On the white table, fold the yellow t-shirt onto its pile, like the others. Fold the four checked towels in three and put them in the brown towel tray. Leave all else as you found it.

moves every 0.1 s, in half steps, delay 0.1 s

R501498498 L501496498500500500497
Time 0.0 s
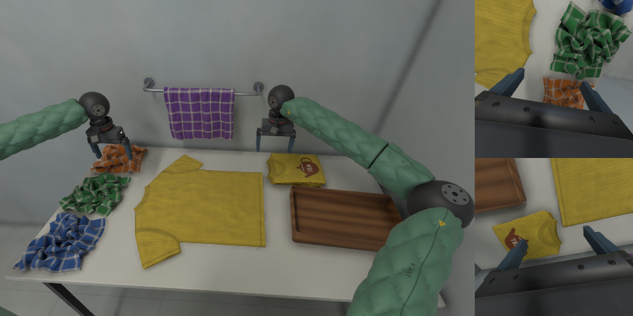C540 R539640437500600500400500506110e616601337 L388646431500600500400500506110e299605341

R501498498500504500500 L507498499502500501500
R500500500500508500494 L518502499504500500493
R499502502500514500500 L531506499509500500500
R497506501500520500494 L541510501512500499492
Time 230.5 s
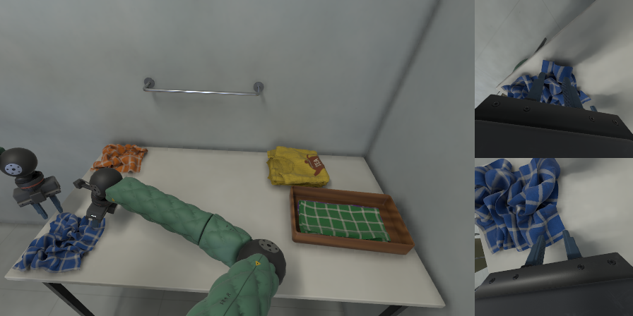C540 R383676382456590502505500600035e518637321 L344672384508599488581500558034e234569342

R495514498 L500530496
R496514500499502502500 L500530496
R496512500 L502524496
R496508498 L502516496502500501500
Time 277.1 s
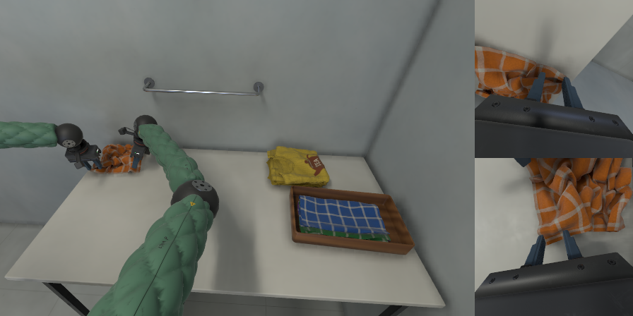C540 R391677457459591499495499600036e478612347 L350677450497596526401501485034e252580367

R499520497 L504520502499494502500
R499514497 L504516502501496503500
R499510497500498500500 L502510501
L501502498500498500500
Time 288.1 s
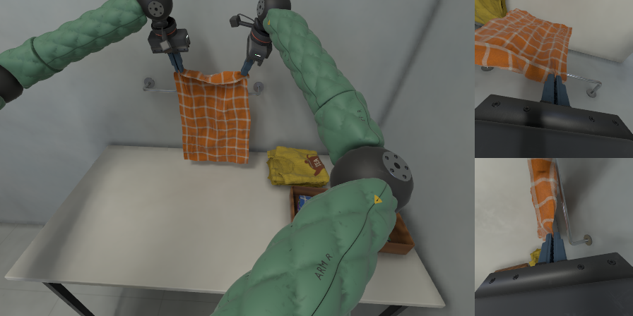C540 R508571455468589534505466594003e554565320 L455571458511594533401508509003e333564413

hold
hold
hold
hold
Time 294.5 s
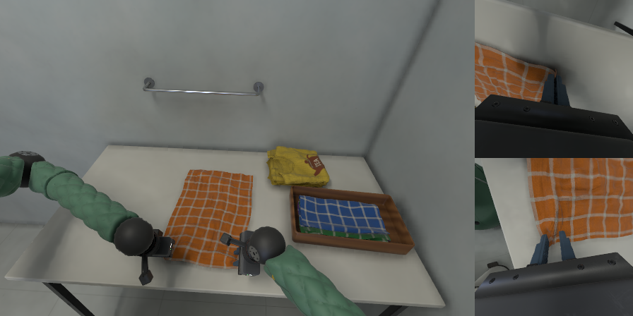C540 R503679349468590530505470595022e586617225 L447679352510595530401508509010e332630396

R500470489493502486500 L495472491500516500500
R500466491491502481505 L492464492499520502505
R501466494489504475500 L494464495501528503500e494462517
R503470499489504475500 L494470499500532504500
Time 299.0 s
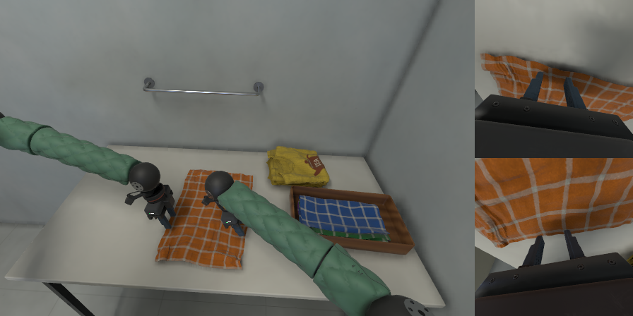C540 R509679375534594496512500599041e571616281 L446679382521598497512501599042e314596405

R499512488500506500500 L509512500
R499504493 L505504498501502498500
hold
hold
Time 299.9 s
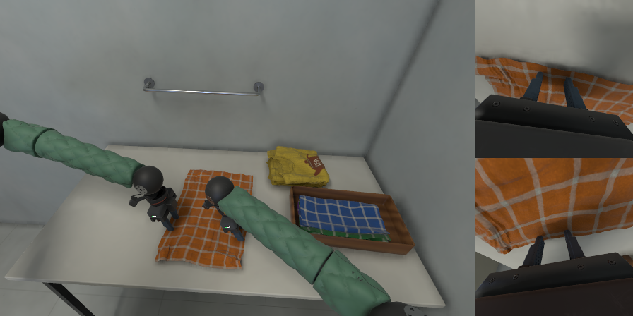C540 R509682373534594495516500599041e571618280 L447682383521598497516500599042e315597405

R501502498 L499504497
R499502497 L501502498
R499504497 L501502498
R502504496 L501504498
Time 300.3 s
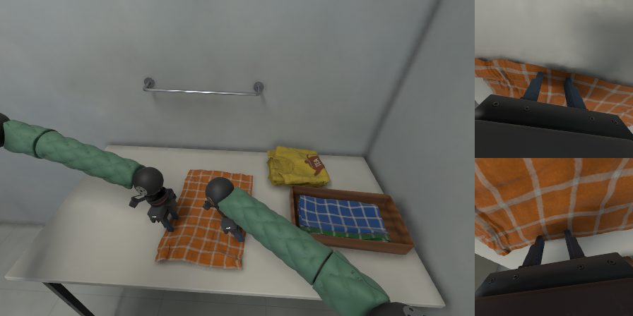C540 R509683373534594495516500599041e571618279 L447683383521598497516500599042e315598405

hold
R501504498
hold
hold
R501504498500502500496 L499504497500500500495
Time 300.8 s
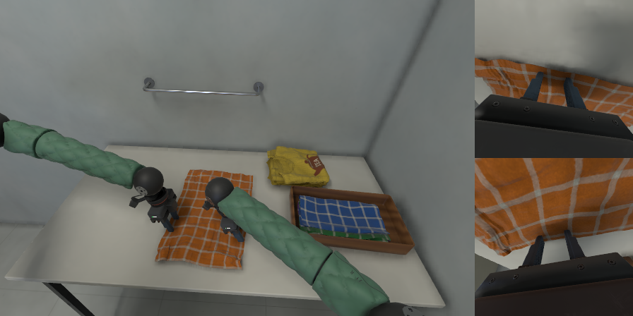C540 R509683373534594495516500599041e571618280 L447683383521598497516500599042e316598405

L501504498
R501502498500500500490 L500502500500500500490
R502502501
R502502501500500500495 L500502500502500501494
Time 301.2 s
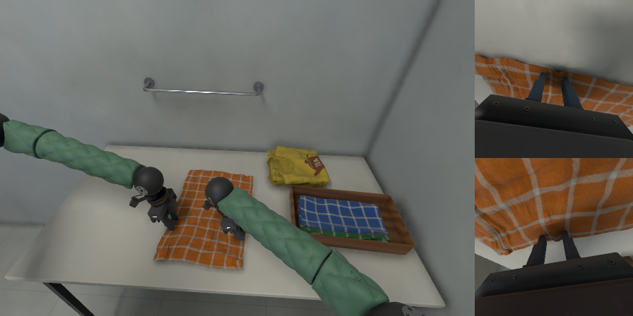C540 R509683373534594494516500599031e571618280 L447683383521598496516500599032e316598405

L499502502
R500502500500500500495 L499502502500500500495
R502502501
R502502501500500500494 L500504500500500500494
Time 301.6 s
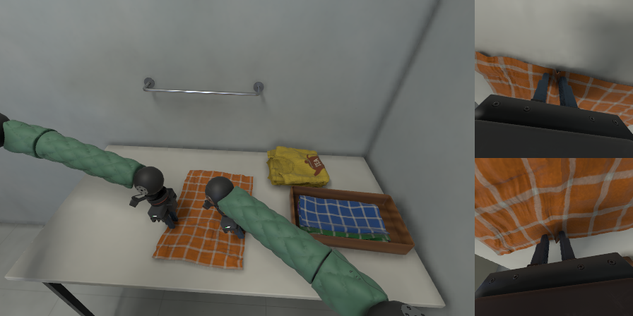C540 R509683374534594494516500599021e571618280 L447683383521598496516500599021e315598405

L501504503
R500502500500500500495 L501502503502500501495
R502502501
R502502501500500500495 L499504502500500500495
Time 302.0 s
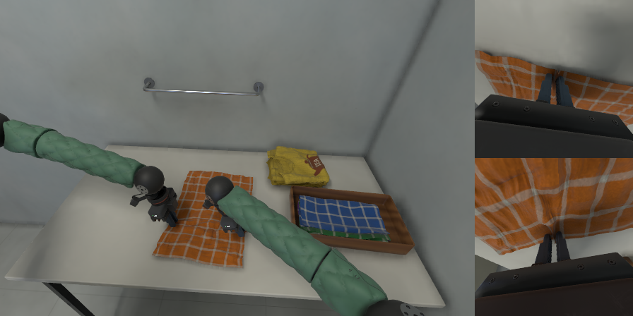C540 R509683374534594494516500599011e570618281 L447683384521598497516500599011e316598405

R502502501500500500495 L499502502500500500495
L499502502
hold
L500504500
hold
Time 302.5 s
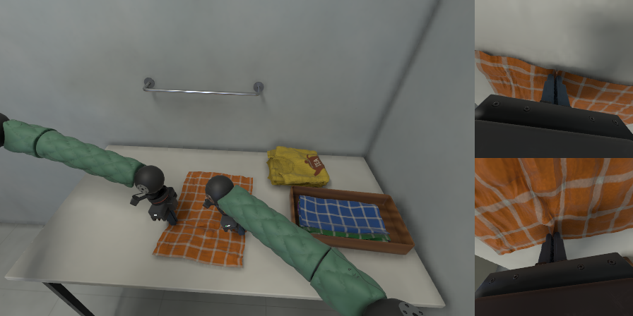C540 R509683375534594494516500599003e570618281 L447683384521598497516500599003e315598405

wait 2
R502492501502500501500 L500492500
R502480501 L501478503502500501500
R504464502503500499500 L502464505
R504452502504500500500 L500452504503500499500
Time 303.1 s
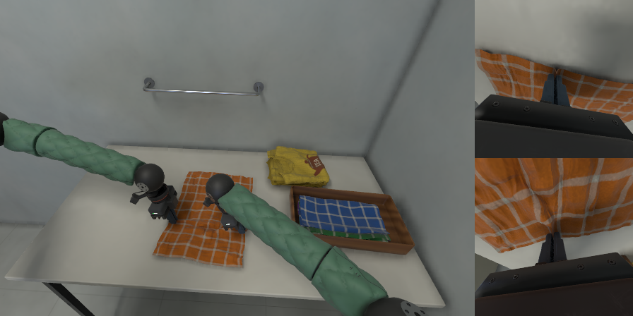C540 R509681375534594495516500599003e570618281 L448681385520598497516500599003e315597405

R505442504504500500500 L500440504504500500500
R505434504504500500500e511458514 L502432505504500500500
R508422506504500500500e516434518 L504422506504500500500e505464509
R510416507504500500500e516434514 L504416506504500500500e504462511
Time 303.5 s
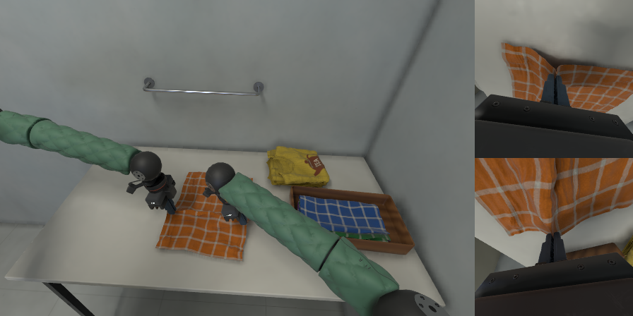C540 R510668377534594498516496599003e573611282 L448668387521598500516497599003e314592406

R511412505506500501500e518424513 L505410504506500501500e507460510
R512412503506500501500e517426510 L507412503507500499500e509464509
R514410502505500498500e513434506 L511410500507500499500e510462511
R514412502505500498500e513424506 L513412501506498501500
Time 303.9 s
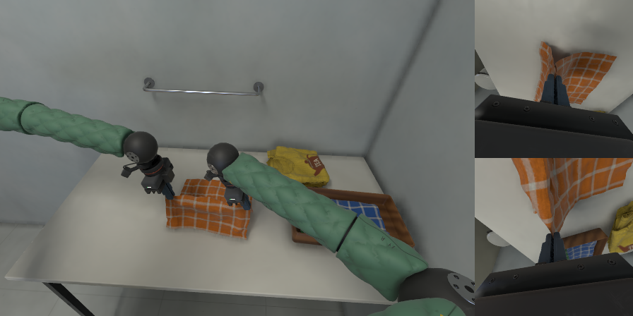C540 R513650378534594502516492598003e578595283 L449650388522597504516492598003e314583407

R516412503506500501500e513426501 L515412500504498500500
R517412501506500501500e511446496 L518414499504500500500
R520414500504498500500e510458491 L521412498507500499500
R524414500505498498500e511444490 L525412498507500499500
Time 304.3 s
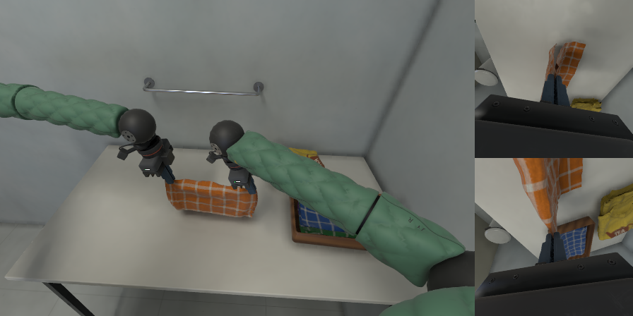C540 R516632379535593506516488598003e581580282 L452631389522597508515488598003e316574409

R529414500507500499500e509428489 L528416497507500499500
R531416499507500499500e513436482 L531418499507498499500
R541420496 L541420496
R551428494503500499500 L549428493504500500500
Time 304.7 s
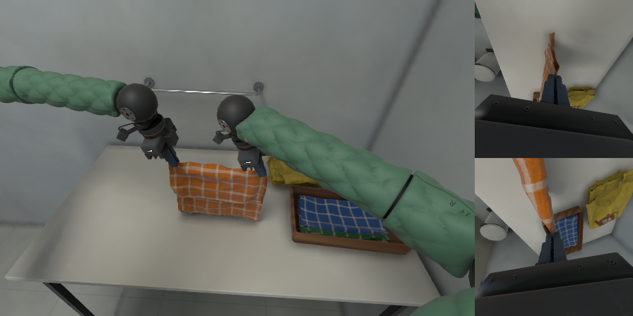C540 R523614379536593511515483597003e584565278 L459614389523596513514483598003e322565411

R559434496504500500500 L558434493
R567442493 L565442492
R569450492 L570448490502498501500e580472512
R574452491503498499500 L575452490503498499500e584472509
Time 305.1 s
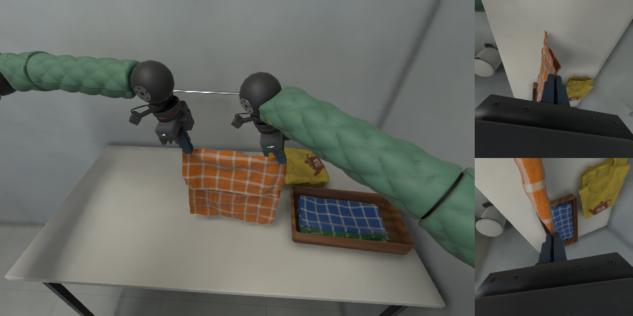C540 R536601378536593512515481597003e588560269 L472601387523596515514482597003e336559414

R574458491 L575460490e585478505
R577462490 L575464490503500499500
R578468493503500499500 L577468490
R580474492 L581476490
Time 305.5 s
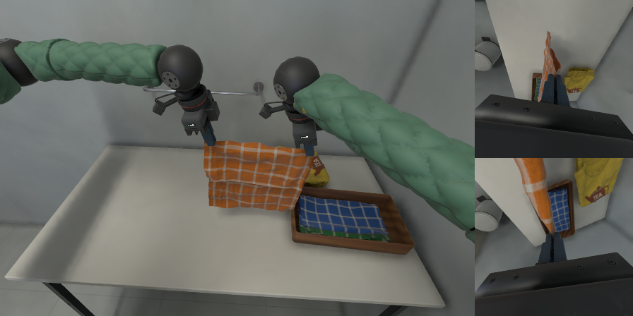C540 R553593376536592514514480597003e591556259 L488593385523596516514480597003e354552414

R583484491 L583486491
R582490493 L583492491501498498500
R582494493498500499500 L581494490e588498489
R580496492 L579496489498500499500
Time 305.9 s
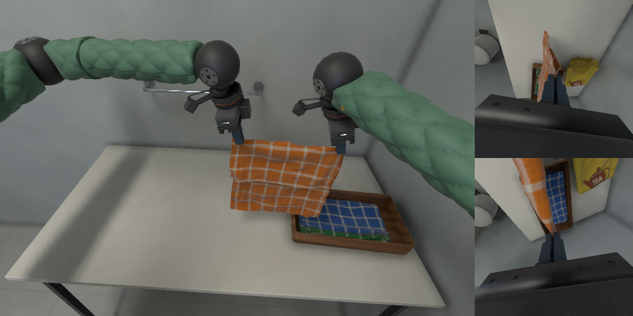C540 R571591374536592515514479597003e593556249 L507591383523596517513480597003e373550413

R581496490498498499500 L582496488
R583498491498498499500 L584498489498500499500
R583496491498500499500 L584498489498498499500
R582496493498500499500e499500497 L581498490e590508475
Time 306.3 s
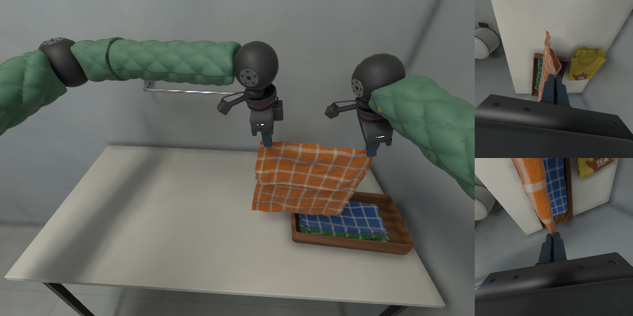C540 R590591372535593513513481597003e595557243 L525591381522596515513482597003e390549410

R583496491498500499500 L583498491498500499500e590506470
R581498490498500499500 L581498490496500498500e586508468
R584500489498500499500 L584500489e591512464
R583500491498498499500 L584500489498500499500e588510460
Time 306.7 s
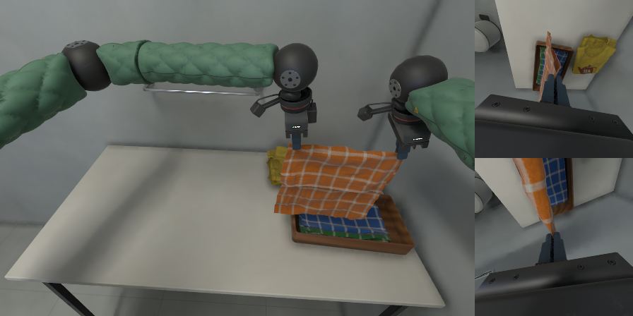C540 R608591370535593511513483598003e595556239 L544591379522597513512484598003e407549404

R574500491498498499500 L575500490
R562498493498500499500 L563498491
R555498494 L553500493498498499500
R544496495498500499500 L544500495
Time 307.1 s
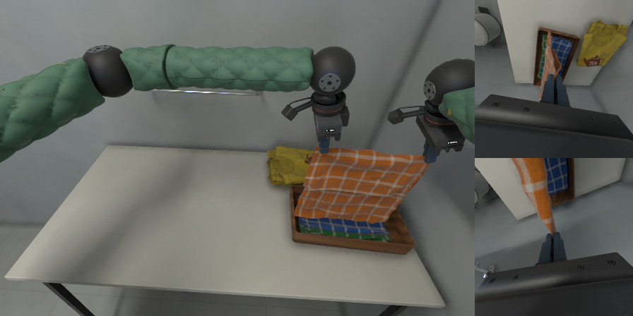C540 R624592369535593510512485598003e595557237 L560592376522597512512485598003e422550396

R535496496 L533500495
R524496495 L524498495
R512496497 L512496497
R501496498
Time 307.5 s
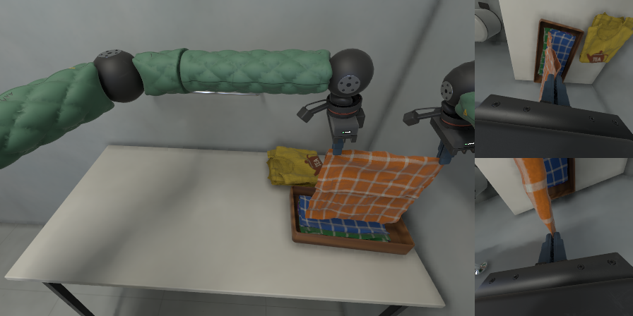C540 R632593368535593509512486598003e595557238 L568593376521597511512486598003e430551392

L496496498
hold
hold
hold
R496496500 L496496500
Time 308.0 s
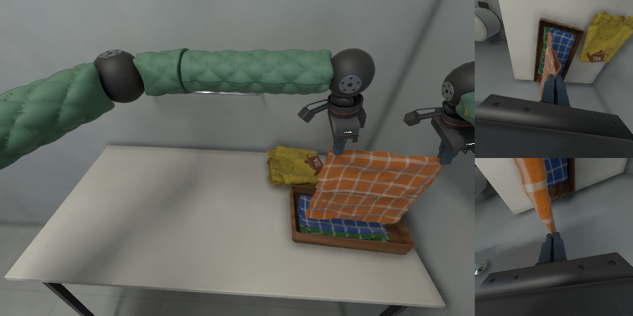C540 R632593368535593509512486598003e595557238 L568593376522597511512486598003e430551391

R493494501 L493496501
hold
hold
hold
hold
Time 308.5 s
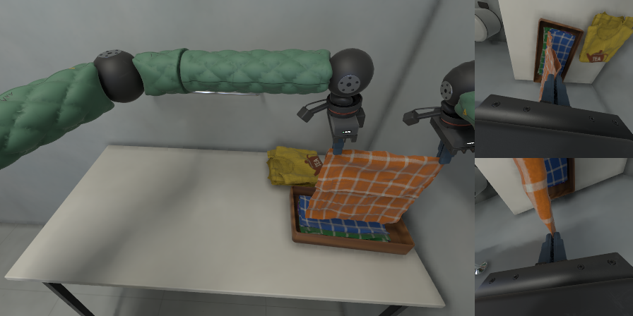C540 R632592368535593509512486598003e595557238 L567592376522597511512486598003e430551391

hold
R498502499498500499500 L498504499498500499500
R498510499 L499512497
R500520500496500500500 L501520498496502498500
R503526499496500500500 L503524499496502500500e520526489
